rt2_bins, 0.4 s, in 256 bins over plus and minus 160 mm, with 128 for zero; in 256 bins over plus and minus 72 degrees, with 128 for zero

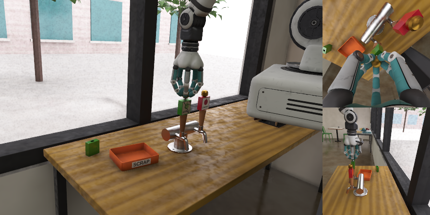R 440 -143 257, 0 0 -100, -85 52 0, 20, tips 0 -17 146, 17 -4 146, 11 15 146, -11 14 146, -17 -6 146. Base. Camera 86 707 464, 45 -85 -28, -87 -48 7

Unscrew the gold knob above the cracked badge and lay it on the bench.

0 121 157 137 128 128 119 248 128 128 128 128 128 128 128 128 128 128 128 128 128 128 128 128 128 128
